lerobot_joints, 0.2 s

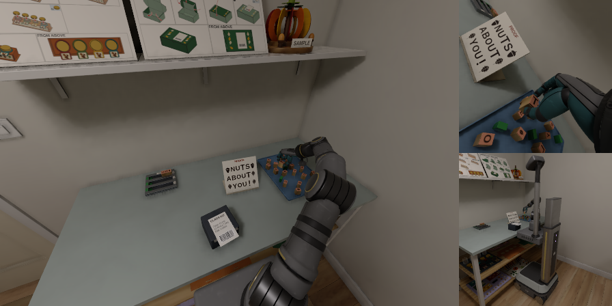R joints 64 48 21 62 32 60 -86, 500 -346 131, 14 6 -99, 92 36 15, 10, tips 13 23 104, 13 56 105, 6 36 54. Torso joints 472. Base. Camera 20 127 677, 74 -28 -61, -36 -93 0
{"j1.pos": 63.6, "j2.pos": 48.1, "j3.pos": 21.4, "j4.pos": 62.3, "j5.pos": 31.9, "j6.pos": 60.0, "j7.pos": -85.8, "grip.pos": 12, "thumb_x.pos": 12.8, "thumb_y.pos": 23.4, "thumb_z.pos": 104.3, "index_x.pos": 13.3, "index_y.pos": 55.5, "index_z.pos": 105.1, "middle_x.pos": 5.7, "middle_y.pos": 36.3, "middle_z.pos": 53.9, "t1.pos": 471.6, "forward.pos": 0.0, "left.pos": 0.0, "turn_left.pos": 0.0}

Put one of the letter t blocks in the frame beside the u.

{"j1.pos": 57.9, "j2.pos": 39.9, "j3.pos": 21.5, "j4.pos": 67.4, "j5.pos": 31.9, "j6.pos": 55.5, "j7.pos": -76.4, "grip.pos": 0, "thumb_x.pos": 13.7, "thumb_y.pos": 31.4, "thumb_z.pos": 102.5, "index_x.pos": 14.1, "index_y.pos": 47.2, "index_z.pos": 102.9, "middle_x.pos": 5.7, "middle_y.pos": 37.3, "middle_z.pos": 53.1, "t1.pos": 471.6, "forward.pos": 0.0, "left.pos": -0.2, "turn_left.pos": 0.0}
